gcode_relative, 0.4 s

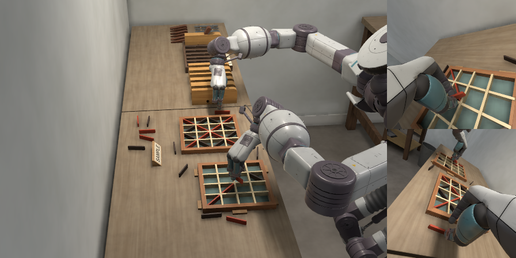R 680 -399 55, 1 8 -100, 22 97 8, 5, tips 21 40 153, 24 76 155, 9 54 93. L 679 111 65, 9 1 -100, -66 -75 -7, 0, tips 21 -47 153, 25 -69 155, 9 -54 84. Base. Camera 898 1373 1109, -5 -83 -55, -100 7 -2

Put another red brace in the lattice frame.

T1 G91 G1 X0.0 Y0.0 Z0.0 A0.0 B0.0 C0.0 S4.9
T2 G91 G1 X-18.9 Y12.3 Z-7.2 A-0.3 B-0.2 C4.4 S0.0
